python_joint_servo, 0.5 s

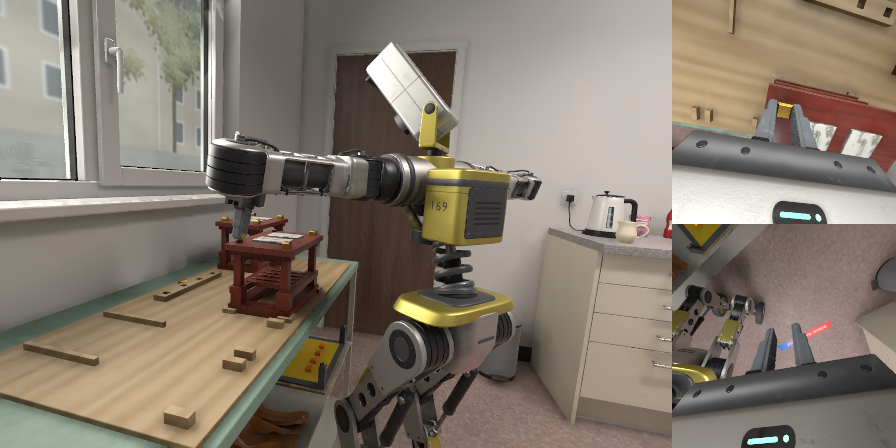R joints 101 87 -83 129 -78 103 18, 300 -341 241, 0 1 -100, 42 -91 -1, 22. L joints 93 107 -80 133 89 -96 -110, 269 429 218, 13 12 -98, 70 -71 0, 20. Torso joints 377. Base. Camera -543 642 357, 85 -52 -13, -52 -85 5
right.servo_j([1.760, 1.526, -1.454, 2.255, -1.364, 1.796, 0.317])
right.gripper.move(0.022)
left.servo_j([1.615, 1.872, -1.390, 2.321, 1.549, -1.681, -1.924])
left.gripper.move(0.020)
torso.move(0.377)
base.move(0.000, 0.000, 0.000)

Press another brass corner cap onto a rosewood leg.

right.servo_j([1.760, 1.524, -1.454, 2.254, -1.364, 1.796, 0.318])
left.servo_j([1.588, 1.883, -1.424, 2.327, 1.516, -1.631, -1.925])
left.gripper.move(0.000)
